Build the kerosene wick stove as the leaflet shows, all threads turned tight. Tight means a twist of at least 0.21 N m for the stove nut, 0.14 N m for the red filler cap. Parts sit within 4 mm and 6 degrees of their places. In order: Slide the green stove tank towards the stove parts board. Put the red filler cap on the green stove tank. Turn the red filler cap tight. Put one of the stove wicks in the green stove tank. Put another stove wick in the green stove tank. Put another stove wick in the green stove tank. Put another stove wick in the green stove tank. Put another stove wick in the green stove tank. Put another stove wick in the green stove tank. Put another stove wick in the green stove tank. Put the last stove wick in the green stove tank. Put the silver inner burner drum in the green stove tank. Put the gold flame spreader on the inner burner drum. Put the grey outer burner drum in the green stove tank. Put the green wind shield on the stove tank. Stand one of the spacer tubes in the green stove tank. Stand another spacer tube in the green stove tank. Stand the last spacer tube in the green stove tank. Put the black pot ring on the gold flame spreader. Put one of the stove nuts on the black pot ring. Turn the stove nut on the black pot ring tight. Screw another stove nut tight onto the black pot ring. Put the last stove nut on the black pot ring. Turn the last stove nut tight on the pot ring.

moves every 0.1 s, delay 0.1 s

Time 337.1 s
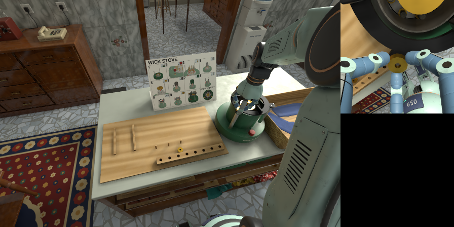C550 R580625364500600500570500429025t500480645i517510646m481510646e560519291 E488550

R500500500500441500500
R500500500500440501500
R500500500500440501500i499500499m502500499
R501500499500440501500
R501500500500441500500i499500500
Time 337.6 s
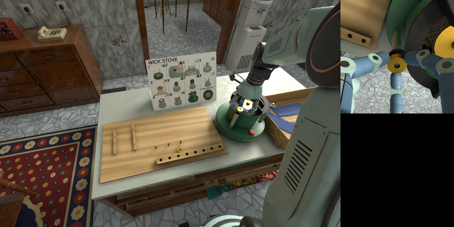C550 R581625363500600501595500531025t500480645i517511645m481510645e560519291 E488550

R500500500500441500500
R500500500500440501500t500501499
R500500500500440501500m500499500
R500500500500442500500t500501499
R500500500500441500500t500502499
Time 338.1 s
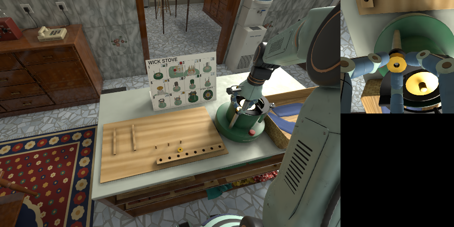C550 R580625363499600501525500597025t500479645i517511646m482510645e560519291 E488550

R501500500500440501500
R500500500500441501500m501501500
R500500500500445500500t500498501i500498500m501502501
R500500500500466500500t500502500i494494497m506498498
R500500500500487500500t500507498i489492495m511494495
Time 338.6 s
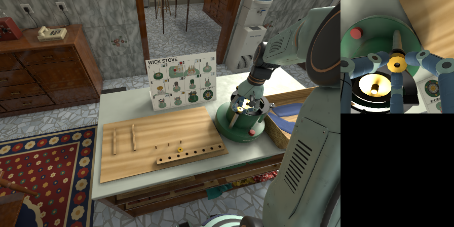C550 R581625363499600500429499570026t500479645i517511646m481510646e560519291 E488550

hold
Rt500504498i492495496m508497496
Rm508497497
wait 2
R500500500500523500500t500505498m509496496
R500500500500545500500i491494495
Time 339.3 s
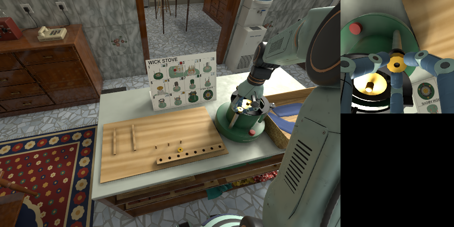C550 R580625363499600500435499576022t500480645i516509645m483509645e560519291 E488550

R500500500500553499500i490495495
R500500500500554499500t500507497i488494494m510495495
R500500499500555500500m511494495
R500500499500554500500
R500500500500554500500t500507497
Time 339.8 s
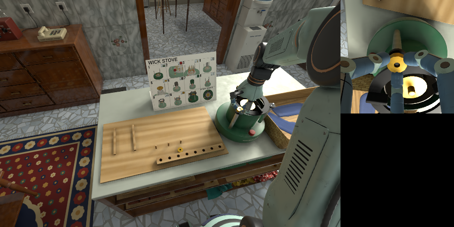C550 R581625363499600501519499598022t500480645i516509645m483509645e560519291 E488550

R500500500500554499500i487493493
R500500500500554499500
R499500500500553500500
R499500500501554500500
R500500500500554499500
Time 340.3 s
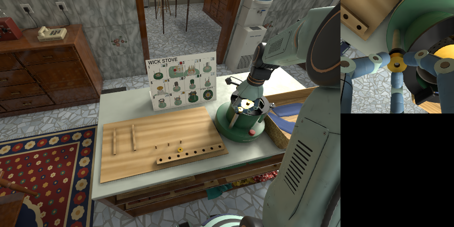C550 R581625363500600501593500536022t500480645i516509645m483509645e560519291 E488550

R500500500500554499500
R499500500500554500500
R499500500500553500500
R500500501500555499500
R500500501500554499500
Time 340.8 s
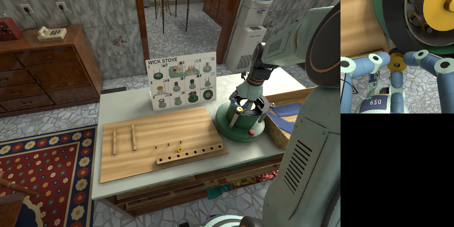C550 R580625363501600500580499440022t500480645i516509645m483509645e560519291 E488550

R500500500500553499500
R500500500500553500500
R500500501501550500500t500505498i490496496m508496496
R500500501500532499500t500502500i497498499m503499499
R500500500500508499500t500499500i501500500m499500500
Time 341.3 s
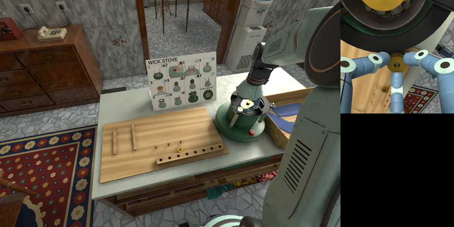C550 R580625363501600500498500400022t500480645i516509645m483509645e560519291 E488550

R500500500500477500500
R500500500500453501500
R500501500500442500500
R500500500500441500500
R500500500500441500500m501500500
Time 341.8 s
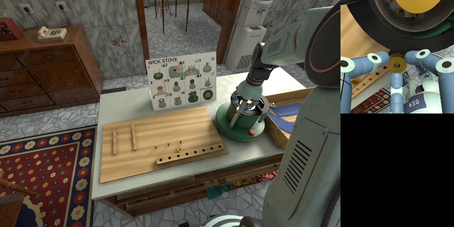C550 R580625363502600500559499419025t500479645i518510646m482509646e560519291 E488550

R500500500500441501500
R500500500500440501500t500502500i498499500
R500500500500440500500i498498499
R500500500500440500500i498498499
R500500500500442500500i498498499
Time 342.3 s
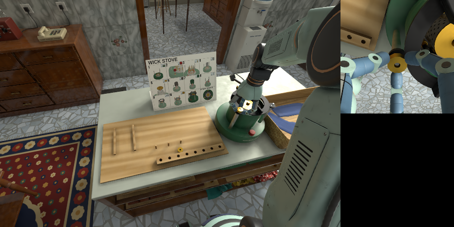C550 R581625363501600502596499528025t500480645i517511646m482510646e560519291 E488550

R500500500500441500500t500502499m502500499
R500500500500441500500
R501500500499441500500i498498499
R500500500499441500500
R500500500500441501500m502499499
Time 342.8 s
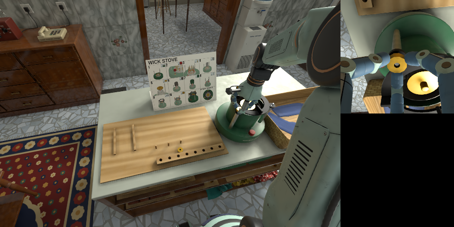C550 R580625363500600501517499599024t500480645i517510646m482510645e560519291 E488550

R501500500500441501500i498497498
R501500500500440500500
R500500501500441500500t500503499
R500500501500441500500i497498499
R500500500500440500500m503500499
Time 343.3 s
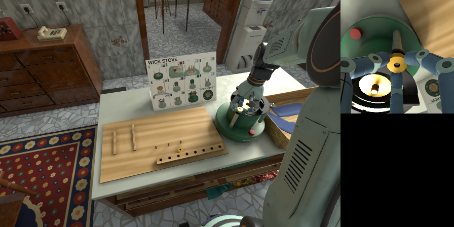C550 R580625363499600500419499559024t500480645i517510645m482510645e560519291 E488550

R500500500500440500500
R500500500500441500500
R500500500500441500500
R500500500500445500500t500499501i499498500m501500500
R500500500500465500500t500503499i495496498m505497498
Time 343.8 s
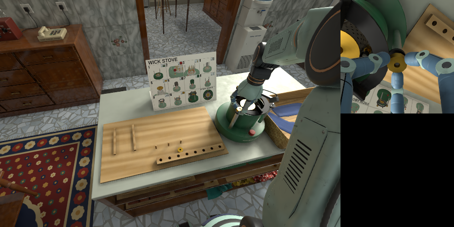C550 R580625363499600499407499464024t500480645i517511645m483510645e560519292 E488550

R500500500500487500500t500507497i489493495m510493495
Rm510494496
Rt500505498i493494496m507496497
Rt500505498i493493496
Ri494494496m506496497
hold
Rt500506497i492493495m508495496
R501500501500504500500t500505498i494493496m506496497
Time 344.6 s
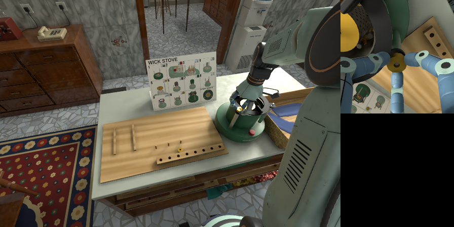C550 R580625363500600499416499445022t500480645i516510645m484509645e560519292 E488550

R501500501500525500500t500506498i493493496m507496497
R501500500500547500500t500507497i491492495m508495496
R501500500500557499500t500508497i489492494m509493495
R501500500500560499500i488492494m509492495
R500500500500560500500m509491495
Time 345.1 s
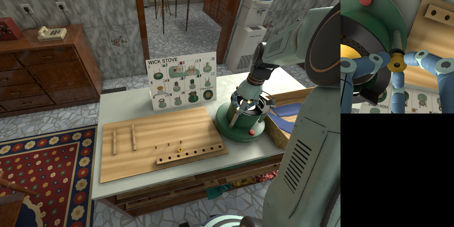C550 R580625363499600500401500511021t500481645i516509645m485511645e560519291 E488550

R501500500500560500500
R501500500500560500500t500509496i488493494m508492495
R501500499500559500500
R500500499500559500500
R500500499500559500500
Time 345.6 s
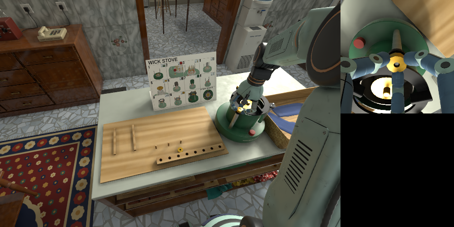C550 R580625363499600501477499597021t500481645i516509645m485510645e560519291 E488550

R500500499500560499500
R500500499500559499500
R500500499500559500500
R500500500500559500500
R499500500500559500500
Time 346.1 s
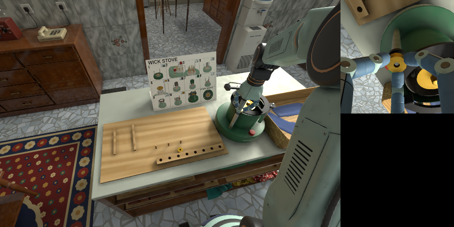C550 R581625363500600501577499564021t500481645i516509645m485510645e560519291 E488550

R499500500500559500500m508491495
R499500500500560500500
R499500500500560499500
R499500500500560499500
R499500500500559499500
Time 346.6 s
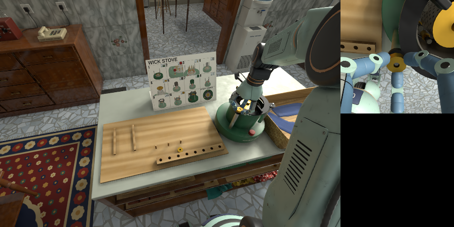C550 R581625363501600500591499459021t500481645i515510645m484509645e560519291 E488550

R499500500500559500500
R499500501500559500500
R499500501500559499500
R499500501500555499500t500507497i492494496m506493496
R500500501500535499500t500502499i497498499m502498499
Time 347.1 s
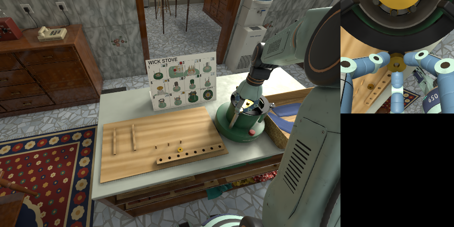C550 R580625363501600499507499400021t500481645i516510645m484509645e560519292 E488550

R500500501500509500500t500499500i501500500m499501500
R500500501500477500500t500499500i501500500
R500501501500453500500
R500501500500443500500
R500500499500441501500
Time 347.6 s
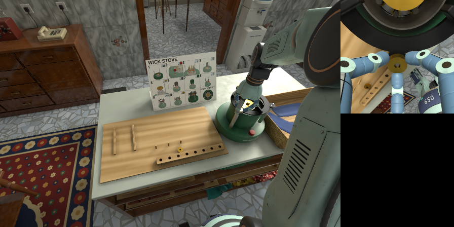C550 R581625363501600499541499409025t500479645i517510646m482511645e560519292 E488550

R500500500500441501500
R500500500500440501500
R500500500500440500500i499499499
R500500500500441500500m501499500
R500500500500441501500
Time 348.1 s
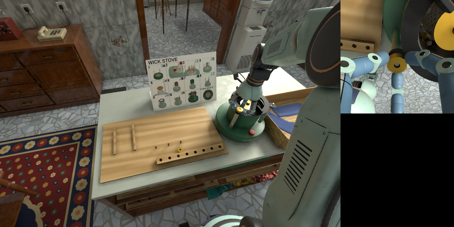C550 R581625363501600501600499497025t500479645i517511646m482511645e560519291 E488550

R500500500500441501500
R500500500500441500500
R500500500500440500500
R500500500500440501500i498499500m502500499
R500500500500441501500
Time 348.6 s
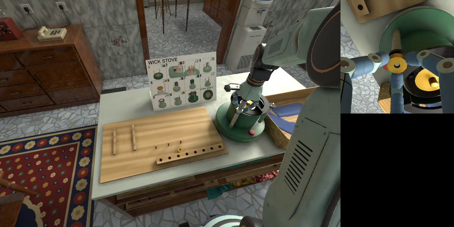C550 R581625363499600501537499593025t500479645i517511645m482510646e560519291 E488550

R500500500500441500500
R500500500500440500500
R500500500500441500500i499498499
R501500500500441500500i499498499
R500500500500441500500i499498499
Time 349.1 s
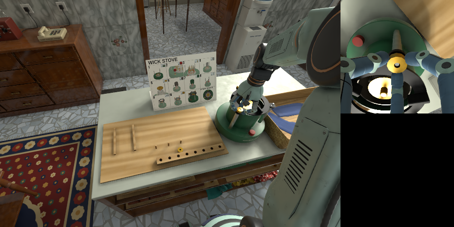C550 R581625363499600501442499581025t500479645i517511646m482510645e560519291 E488550

R500500500500444500500t500502501i502499500m498501501
R500500500500465500500t500499501i500498500m499500501
R500500500499488500500t500504499i494497498m505497498
Rt500508496i488493495m511493495
R500500500500500500500t500504498i493496497m506496497
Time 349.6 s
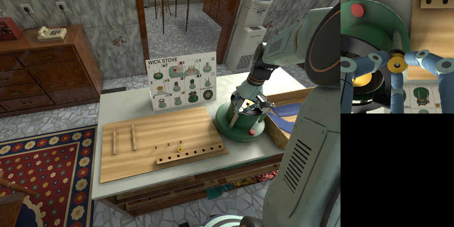C550 R580625363499600499404499530023t500480646i516510645m483509645e561519292 E488550

Rt500504498i493496497m507497497
Rt500505498i492496496
Rm508497497
hold
R500500500500504500500i492495496
R500500500500523500500
R500500500500543500500
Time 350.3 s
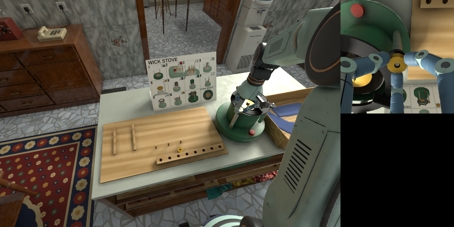C550 R580625363499600500405499532022t500480645i516509645m483509645e561519292 E488550

R500500500500552500500i492496496m507496497
R500500500500553499500t500506497i490495495m508495496
R500500499500554499500t500507497i488495495m510494495
R500500500500554500500t500508496i487494493m511493494
R500500500500555500500
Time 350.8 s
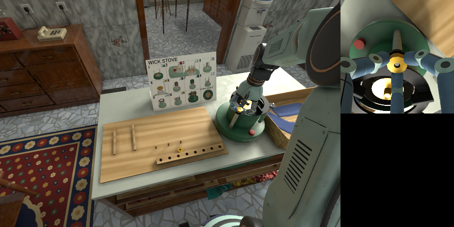C550 R581625363499600501467499594022t500480645i516509645m484509645e560519291 E488550

R500499500500555500500
R500499500500554499500i488494494
R500500500500554499500
R499500500501553500500
R499499500501555500500
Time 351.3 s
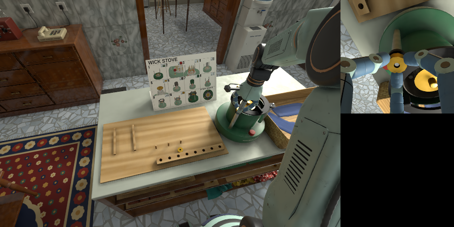C550 R581626363500600501571499571022t500480645i516509645m483509645e560519291 E488550

R500499500500554500500
R500500500500554500500
R500500500500554499500
R499499500500554499500
R499499501500555500500
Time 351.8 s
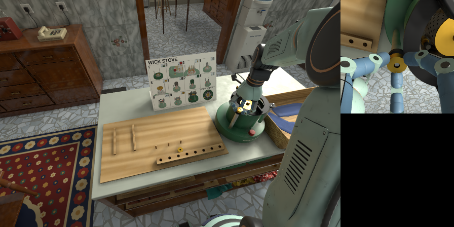C550 R581626363501600501599499487022t500480645i516509645m483509645e560519291 E488550

R500500501500554500500
R500500500500554499500
R500499500500554499500
R500500501500554500500
R500500501500550500500t500506498i491495496m509496496
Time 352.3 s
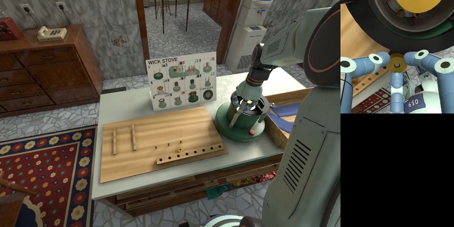C550 R581626363501600499541499409022t500480645i516509645m483509645e560519292 E488550

R500499500500532500500t500502500i497498499m503498499
R500500500500508500500t500499500i501500500m499500500
R500500500500477500500
R500500500500453500500
R500500500500443500500
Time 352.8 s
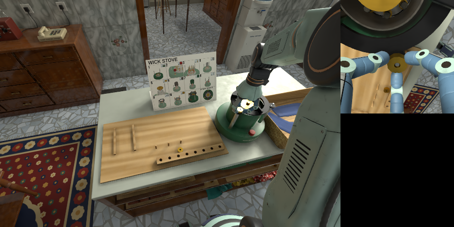C550 R580625363501600499519499402025t500479645i518510646m481509646e560519292 E488550

R500500500500441500500
R500500500500440500500
R500500500500440500500
R500500500500441501500i499499499m502500499
R500500500500441501500i498499499
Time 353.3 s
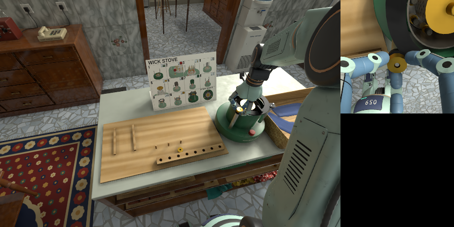C550 R581625363502600501593498463025t500479645i518510646m482509645e560519291 E488550

R500500500500441500500m501500500
R500500500500440500500
R500500500500440500500m502500500
R500500500500441500500i499498500
R500500500500441501500
